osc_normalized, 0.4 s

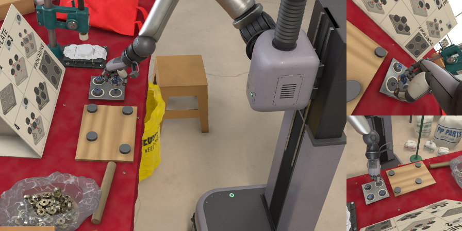R 513 -222 58, 0 0 -100, 90 -43 0, 11, tips 15 23 90, 14 54 92, 5 38 53, -9 35 47. Base. Camera 586 1229 1322, -13 -71 -70, -99 14 4

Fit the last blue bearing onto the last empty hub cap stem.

[-0.005, -0.012, -0.047, 0.000, 0.000, 0.000, 1.00, 0.000, 0.000, 0.000, 0.000, 0.000, 0.000, 0.000, 0.000, 0.000, 0.000, 0.000, 0.000, 0.000, 0.000, 0.000]
